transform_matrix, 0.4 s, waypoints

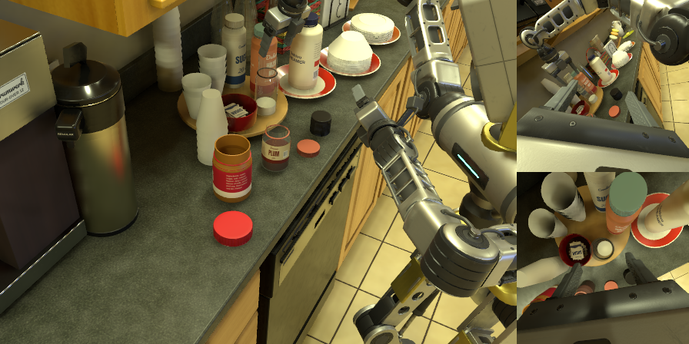R 335 -542 245, 14 -30 -94, -89 -46 1, 78. L 231 -209 260, -24 -96 -15, -61 26 -75, 87. Camera 772 701 934, -24 -73 -64, -96 28 3
right matrix: 0.434 -0.890 0.142 0.335 -0.838 -0.456 -0.299 -0.542 0.330 0.011 -0.944 0.245; gripper: 0.078
left matrix: -0.759 -0.607 -0.236 0.231 0.088 0.265 -0.960 -0.209 0.645 -0.749 -0.148 0.260; gripper: 0.087

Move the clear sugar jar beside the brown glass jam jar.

right matrix: 0.406 -0.902 0.149 0.337 -0.847 -0.433 -0.308 -0.547 0.342 -0.001 -0.940 0.242
left matrix: -0.468 -0.864 0.187 0.262 0.000 -0.211 -0.977 -0.238 0.884 -0.457 0.099 0.224
